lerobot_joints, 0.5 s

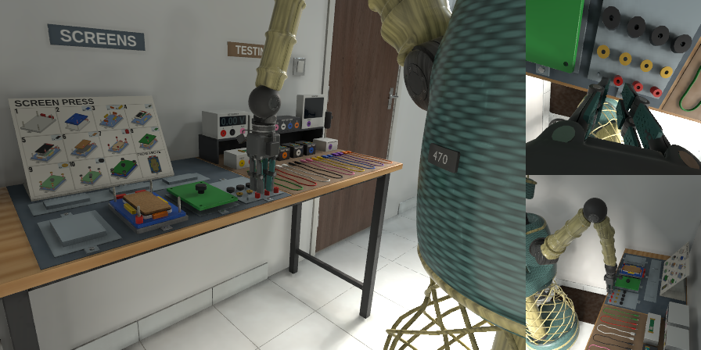R joints 159 36 -31 138 -76 -16 86, 390 -493 46, 1 1 -100, -81 -58 -1, 23. Torso joints 621. Base. Camera 487 412 349, -10 -95 -29, -99 10 3
{"j1.pos": 158.7, "j2.pos": 35.6, "j3.pos": -31.4, "j4.pos": 138.0, "j5.pos": -76.0, "j6.pos": -15.8, "j7.pos": 86.2, "grip.pos": 21, "t1.pos": 621.5, "forward.pos": 0.0, "left.pos": 0.0, "turn_left.pos": 0.0}

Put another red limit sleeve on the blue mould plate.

{"j1.pos": 158.4, "j2.pos": 35.2, "j3.pos": -31.5, "j4.pos": 138.0, "j5.pos": -75.9, "j6.pos": -15.5, "j7.pos": 86.2, "grip.pos": 21, "t1.pos": 621.3, "forward.pos": 0.0, "left.pos": 0.0, "turn_left.pos": 0.0}
